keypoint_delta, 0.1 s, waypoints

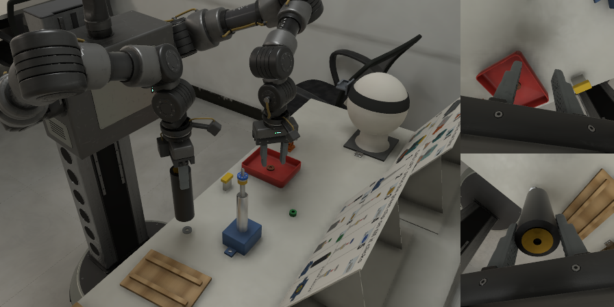R -123 662 787, 0 100 0, 32 0 -95, 49. L 110 727 930, 0 100 0, -98 0 -20, 42. Base. Camera 856, -1 60 80, 100 1 0

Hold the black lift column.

R490430430503500491497500509 L420510450499500504501500496 B500500500
